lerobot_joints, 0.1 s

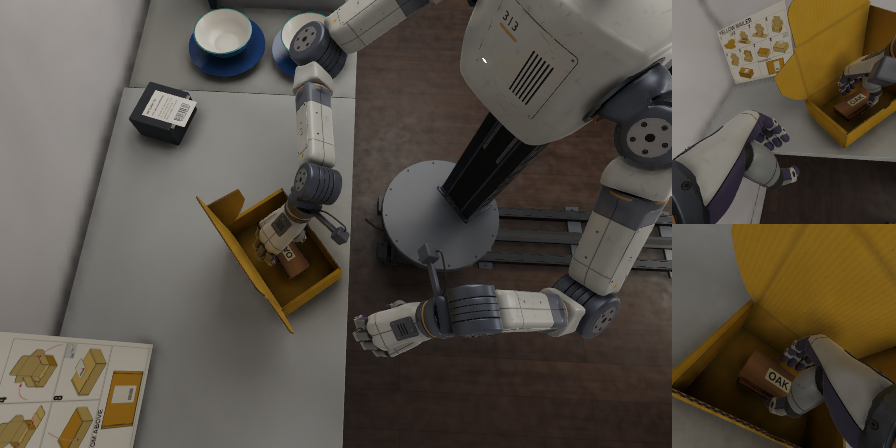R joints 52 19 -68 88 23 -76 61, 611 -30 840, 0 0 -100, 100 3 0, 59, tips 15 9 125, 21 83 126, 4 83 126, -13 83 122, -28 84 110. L joints 24 32 -13 115 43 -86 26, 538 204 941, -4 -26 -97, -99 14 0, 40, tips 15 -20 125, 21 -74 125, 4 -74 126, -12 -75 122, -27 -77 109. Torso joints 708. Base. Camera 662 229 1728, -19 -26 -95, -83 55 1
{"right_j1.pos": 52.4, "right_j2.pos": 19.0, "right_j3.pos": -67.7, "right_j4.pos": 88.2, "right_j5.pos": 22.5, "right_j6.pos": -76.3, "right_j7.pos": 60.7, "right_grip.pos": 62, "right_thumb_x.pos": 15.4, "right_thumb_y.pos": 8.8, "right_thumb_z.pos": 124.8, "right_index_x.pos": 20.6, "right_index_y.pos": 83.5, "right_index_z.pos": 125.9, "right_middle_x.pos": 3.6, "right_middle_y.pos": 82.7, "right_middle_z.pos": 125.7, "right_ring_x.pos": -12.6, "right_ring_y.pos": 82.8, "right_ring_z.pos": 121.9, "right_little_x.pos": -27.5, "right_little_y.pos": 84.1, "right_little_z.pos": 109.9, "left_j1.pos": 23.6, "left_j2.pos": 32.3, "left_j3.pos": -13.0, "left_j4.pos": 115.1, "left_j5.pos": 42.9, "left_j6.pos": -86.2, "left_j7.pos": 25.8, "left_grip.pos": 41, "left_thumb_x.pos": 15.3, "left_thumb_y.pos": -19.7, "left_thumb_z.pos": 124.6, "left_index_x.pos": 21.3, "left_index_y.pos": -74.3, "left_index_z.pos": 125.4, "left_middle_x.pos": 3.6, "left_middle_y.pos": -74.3, "left_middle_z.pos": 125.6, "left_ring_x.pos": -12.1, "left_ring_y.pos": -74.6, "left_ring_z.pos": 121.6, "left_little_x.pos": -27.4, "left_little_y.pos": -77.1, "left_little_z.pos": 109.5, "t1.pos": 708.3, "forward.pos": 0.0, "left.pos": 0.0, "turn_left.pos": 0.0}

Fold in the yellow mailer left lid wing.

{"right_j1.pos": 53.6, "right_j2.pos": 23.4, "right_j3.pos": -65.4, "right_j4.pos": 96.7, "right_j5.pos": 26.1, "right_j6.pos": -79.2, "right_j7.pos": 60.3, "right_grip.pos": 39, "right_thumb_x.pos": 15.4, "right_thumb_y.pos": 20.8, "right_thumb_z.pos": 124.8, "right_index_x.pos": 20.6, "right_index_y.pos": 73.5, "right_index_z.pos": 125.9, "right_middle_x.pos": 3.6, "right_middle_y.pos": 69.7, "right_middle_z.pos": 125.7, "right_ring_x.pos": -12.6, "right_ring_y.pos": 70.8, "right_ring_z.pos": 121.9, "right_little_x.pos": -27.5, "right_little_y.pos": 75.1, "right_little_z.pos": 108.9, "left_j1.pos": 23.5, "left_j2.pos": 32.3, "left_j3.pos": -13.0, "left_j4.pos": 115.2, "left_j5.pos": 42.8, "left_j6.pos": -86.2, "left_j7.pos": 25.9, "left_grip.pos": 41, "left_thumb_x.pos": 15.3, "left_thumb_y.pos": -19.8, "left_thumb_z.pos": 124.6, "left_index_x.pos": 21.3, "left_index_y.pos": -74.3, "left_index_z.pos": 125.4, "left_middle_x.pos": 3.7, "left_middle_y.pos": -73.9, "left_middle_z.pos": 125.6, "left_ring_x.pos": -12.1, "left_ring_y.pos": -74.5, "left_ring_z.pos": 121.7, "left_little_x.pos": -27.5, "left_little_y.pos": -77.3, "left_little_z.pos": 109.4, "t1.pos": 709.3, "forward.pos": 0.0, "left.pos": -0.1, "turn_left.pos": 0.0}
